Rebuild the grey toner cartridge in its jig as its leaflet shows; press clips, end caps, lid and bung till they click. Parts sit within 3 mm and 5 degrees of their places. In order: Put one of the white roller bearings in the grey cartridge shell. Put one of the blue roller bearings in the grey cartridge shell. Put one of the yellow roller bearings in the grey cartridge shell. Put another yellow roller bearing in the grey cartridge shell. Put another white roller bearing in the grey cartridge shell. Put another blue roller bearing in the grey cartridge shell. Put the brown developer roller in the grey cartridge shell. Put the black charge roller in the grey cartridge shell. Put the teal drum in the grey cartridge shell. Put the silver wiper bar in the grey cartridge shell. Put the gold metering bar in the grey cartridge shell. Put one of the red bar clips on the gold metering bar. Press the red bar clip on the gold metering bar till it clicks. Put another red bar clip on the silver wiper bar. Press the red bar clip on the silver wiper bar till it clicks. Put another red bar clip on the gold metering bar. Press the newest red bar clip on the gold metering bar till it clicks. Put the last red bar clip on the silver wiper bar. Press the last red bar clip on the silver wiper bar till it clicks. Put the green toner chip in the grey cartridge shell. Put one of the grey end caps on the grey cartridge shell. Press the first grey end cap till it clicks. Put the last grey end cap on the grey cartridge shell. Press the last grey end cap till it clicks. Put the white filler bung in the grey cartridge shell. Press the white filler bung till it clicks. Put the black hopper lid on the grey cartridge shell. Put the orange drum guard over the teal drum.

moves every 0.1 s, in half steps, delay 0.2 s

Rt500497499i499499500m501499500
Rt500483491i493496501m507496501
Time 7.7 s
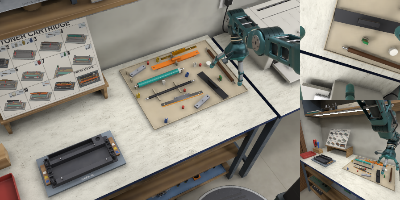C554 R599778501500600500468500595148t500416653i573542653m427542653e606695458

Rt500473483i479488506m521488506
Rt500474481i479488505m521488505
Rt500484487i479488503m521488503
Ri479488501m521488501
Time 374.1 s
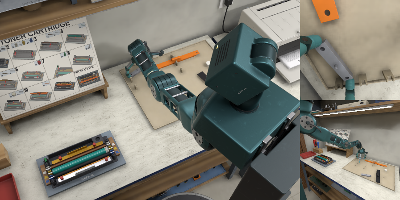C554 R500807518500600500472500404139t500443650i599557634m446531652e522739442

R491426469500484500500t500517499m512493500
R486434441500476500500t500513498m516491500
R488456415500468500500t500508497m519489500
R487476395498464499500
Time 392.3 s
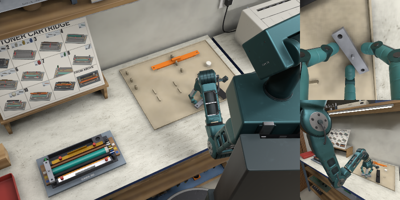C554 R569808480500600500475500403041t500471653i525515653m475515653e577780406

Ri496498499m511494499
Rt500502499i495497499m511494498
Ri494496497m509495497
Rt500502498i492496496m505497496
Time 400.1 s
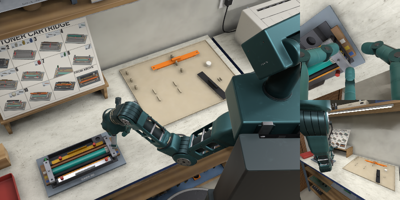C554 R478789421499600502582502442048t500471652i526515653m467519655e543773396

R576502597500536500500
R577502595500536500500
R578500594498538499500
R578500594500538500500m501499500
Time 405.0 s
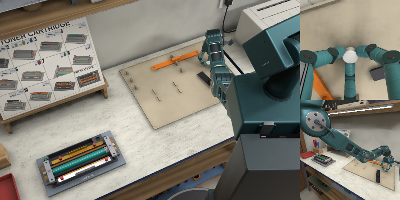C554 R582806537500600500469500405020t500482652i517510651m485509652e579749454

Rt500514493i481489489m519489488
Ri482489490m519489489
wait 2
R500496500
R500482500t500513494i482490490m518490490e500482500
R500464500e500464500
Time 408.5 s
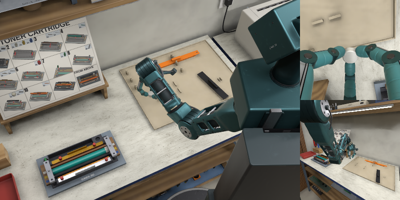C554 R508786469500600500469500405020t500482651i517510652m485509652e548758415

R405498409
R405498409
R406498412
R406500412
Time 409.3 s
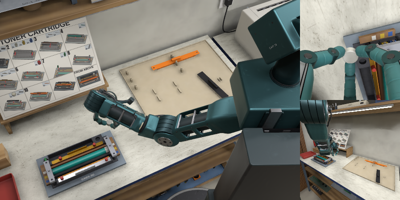C554 R469786434500600501469501405020t500482651i517510652m485509652e524747401

R480540480
R498528496
hold
hold
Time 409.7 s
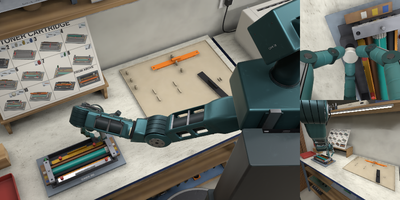C554 R457793423501600501469501405020t500482651i517510652m485509652e516740396

R500500500
R499502502
R499506502
R497510500500500503500
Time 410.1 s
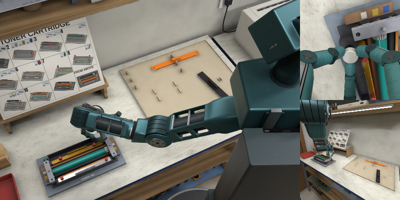C554 R457794423500600500469500405020t500482651i517510652m485509652e517740396

R497512500
R500512500502500501500
R500510500
R500510500
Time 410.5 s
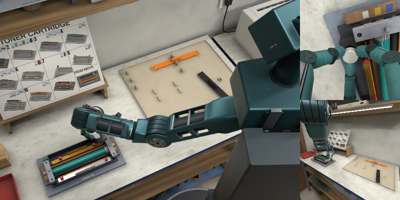C554 R456796424499600501469500405020t500482651i517510652m485509652e517740396

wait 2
Rt500510495i487492493m513493493
Rt500503499i495497498m505497498
Rt500499500i501500500m499500500
Rt500499500m499501500
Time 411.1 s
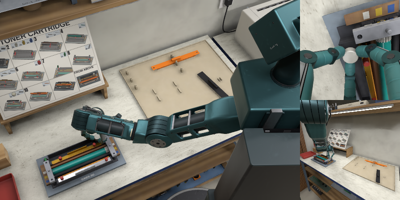C554 R456797424499600501469501405020t500482651i517510652m484509652e517740396

Rt500498500i501501500m498501500
Rt500498500i501501500
hold
hold
hold
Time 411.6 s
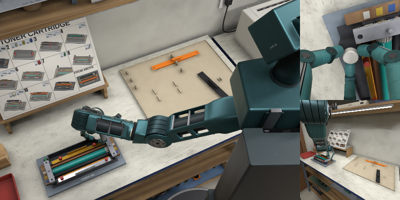C554 R456797424499600501469501405026t500479652i520511652m482510652e517740396

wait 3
R500496500
R500488500
R500482500
R502478501
R500478500m498501500
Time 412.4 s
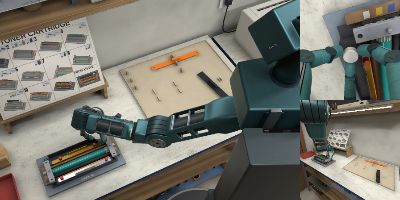C554 R456796424499600501469501405026t500478652i520511652m482510652e517740396

R501486498t500499500
Ri501500500m498501500
Rt500498500
hold
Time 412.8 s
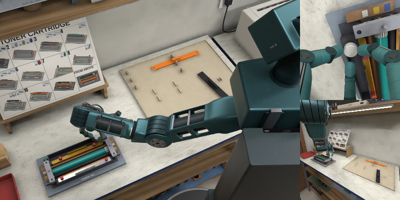C554 R456792424499600501469501405027t500478652i520511652m481511652e517740396

Rt500501500i498499500m502499500
Rt500503500i497498500m504498500
hold
Rt500503500i496498500m504498500
Rt500503500m504498500
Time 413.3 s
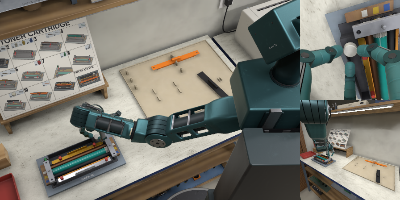C554 R456792424499600501469501405025t500479652i518511652m482510652e517740396

Rt500503500i496498500m504498500
Rt500503501i496498500m504498500
Rt500503501i496498500m504498500
Rt500504500i496498500m504498500
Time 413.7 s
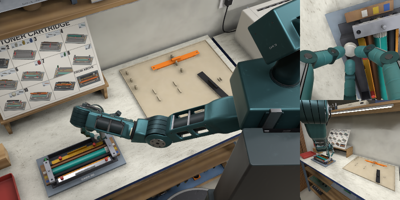C554 R456792424499600501469501405017t500482652i515508652m486508652e517740396

Rt500505500i496498500m504498500
Rt500505500i496498500m504498500
Rt500505500i496498500m504497500
Rt500505500i496498500m505497500
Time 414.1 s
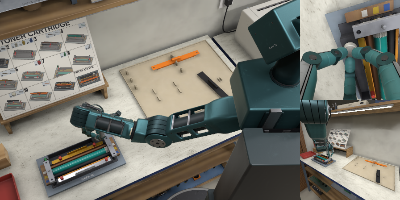C554 R456792424499600501469501405006t500487652i510506652m491505653e517740396

Rt500505500i496498500
Rt500502500i499499500m502499499
Rt500510495i488493493m513492492
Rt500521487i474485481m526485480
Rt500530478i464479466m537479465
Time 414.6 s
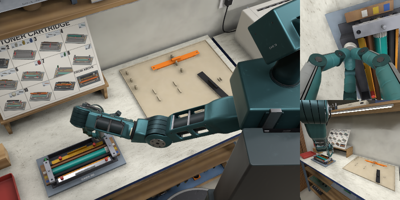C554 R456792424499600501469501405000t500493653i507504653m494503653e517740396

Rt500531476i463479462m538478461
Rt500530477i464479463
R502502501
R502508501
R500512500
R501514498
R503518500
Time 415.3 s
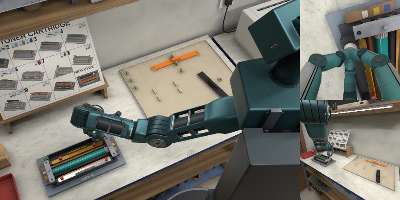C554 R456793424499600501469501405000t500494652i505503652m495503653e517740396

R503522500
R503526500
R501528498
R501528498
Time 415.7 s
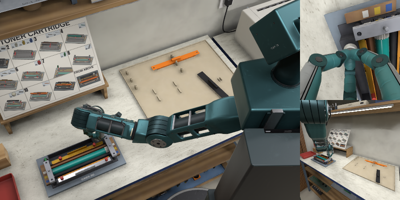C554 R456794424498600502469501405000t500494652i505503652m495503652e517740396

Rm537479463
hold
hold
R501518498
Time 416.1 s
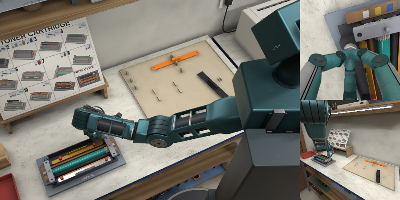C554 R456795424497600502468501405000t500494652i505503652m495503652e517740396

R501508498
R501494498
R501482498
R501474498m537478462
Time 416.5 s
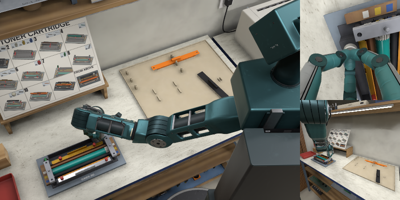C554 R456795424498600501469501405000t500494652i505503652m495503652e517740396

R503474500
R502484501
hold
hold
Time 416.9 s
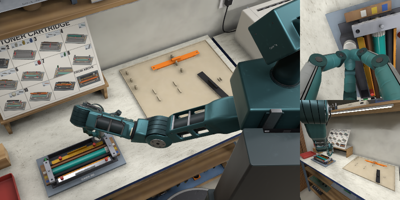C554 R457791423499600501469501405000t500494652i505503652m495503652e517740396

hold
Rt500514490i478487482m524486480
Rt500489498i508505500m492505500
Rt500482503
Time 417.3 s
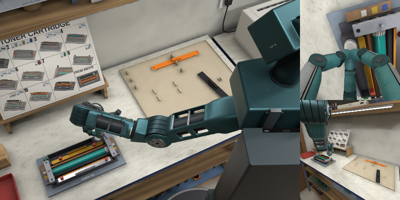C554 R457790424499600501469501405000t500494652i505503652m495503652e517740396

Rt500471508i509505500m491505500
Rt500471506i511506501m490506500
Rt500470503i511507501m490506500
Rt500469499i512507501m488507501
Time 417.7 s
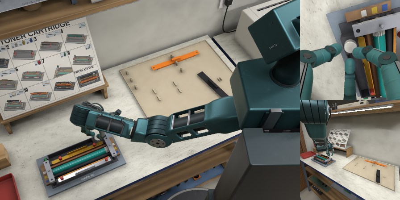C554 R457790424499600501469501405023t500470657i513508651m487507652e517740396

Rt500469497i513508502m487508502
Rt500469493i514508501m486508501
Rt500470490i514508500m486508500
Rt500471487i513508499m486508499
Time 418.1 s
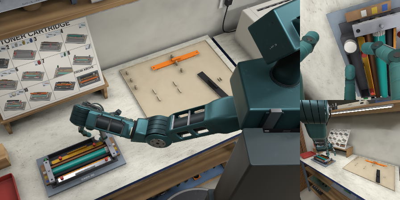C554 R457790424499600501469501405071t500431656i528516653m473515653e517740396

Rt500475486i511506499m488507499
R500498500t500481488
R503484502500502500500t500488492
R510464507t500492494
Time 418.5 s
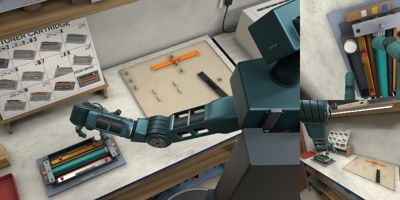C554 R457790424499600501469501405114t500398643i542524653m459524653e517740396

R518438520502502504500t500493494
R523420536505502506500t500494494
R528418560510498510500t500494494
R534426579515494513500
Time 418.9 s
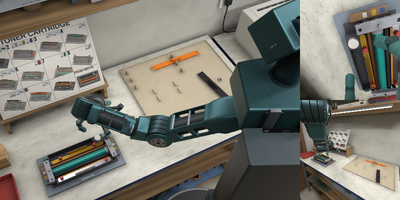C554 R459780426497600503467501405129t500385634i545526652m455526652e517741397

R548438587517496510500
R565450587515502506500t500494494
R578460584512506501500
R586470579511508498500t500494494
